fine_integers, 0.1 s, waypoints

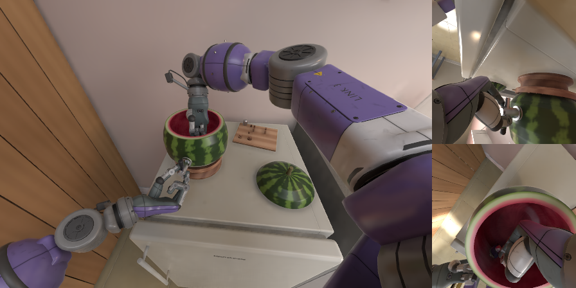R 512 -189 143, -77 51 -38, 29 -24 -92, 0, tips 21 44 80, 18 48 125, 6 44 74, -10 40 66. L 444 -117 110, 45 -84 32, 50 53 69, 8, tips 15 -29 124, 15 -61 125, 7 -44 69, -10 -41 61. Base. Head -33 41. Camera 164 -46 450, 63 -41 -66, -55 -84 0
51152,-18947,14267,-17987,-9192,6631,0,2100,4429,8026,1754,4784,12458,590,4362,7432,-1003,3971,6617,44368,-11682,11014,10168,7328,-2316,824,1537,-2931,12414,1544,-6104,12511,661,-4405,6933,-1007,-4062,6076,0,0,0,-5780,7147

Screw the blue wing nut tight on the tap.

51267,-18763,14179,-18053,-8896,6719,0,2095,4443,8031,1691,4824,12429,571,4385,7386,-1005,3971,6607,44362,-11668,11014,10171,7308,-2319,0,1629,-4306,12030,1738,-4733,12062,669,-4413,6415,-1006,-4162,5705,-2,-4,-2,-5696,7112
